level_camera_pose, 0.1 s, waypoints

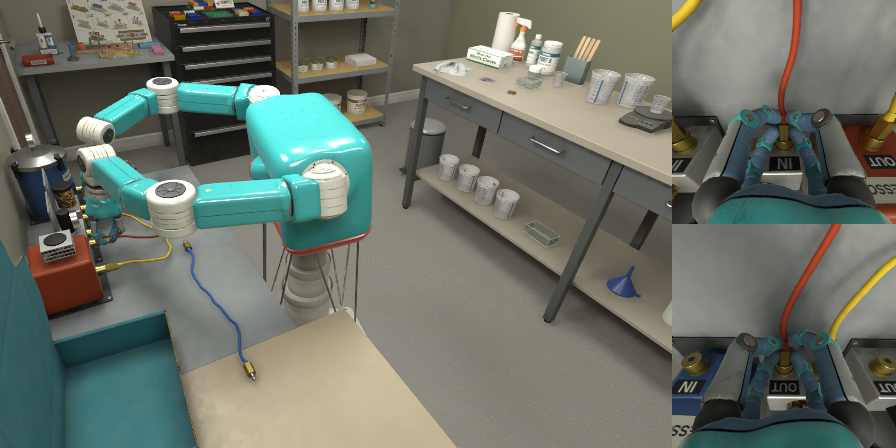R -639 720 1069, -17 98 -11, -22 -14 -97, 13, tips 0 -9 121, 13 0 122, 0 17 122, -14 0 121. L -548 718 913, -9 99 -8, 97 7 -25, 13, tips 0 11 122, 11 0 122, 0 -16 122, -16 0 122. Base. Camera 768, 3 58 82, 100 -5 0
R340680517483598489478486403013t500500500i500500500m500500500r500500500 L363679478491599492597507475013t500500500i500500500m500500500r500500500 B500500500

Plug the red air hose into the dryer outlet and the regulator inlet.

R339680516481597488478484404000t500529475i460500459m500459463r539500463 L362679477488599492596510475000t500470474i460500459m500541460r541500461
